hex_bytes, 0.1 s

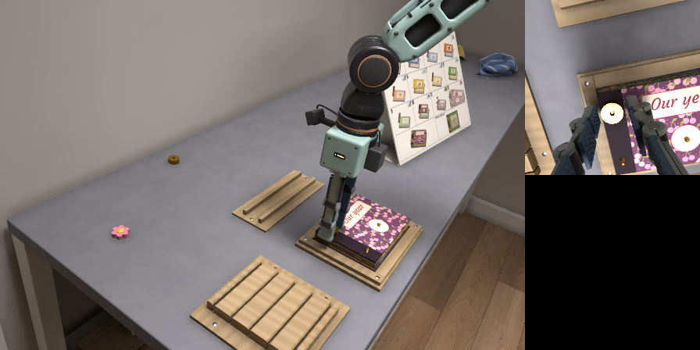R 174 462 611, 0 100 0, 54 0 84, 34. Camera 519, 6 53 85, 99 -11 0

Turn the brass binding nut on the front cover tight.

8008008007F67F77DDFFF
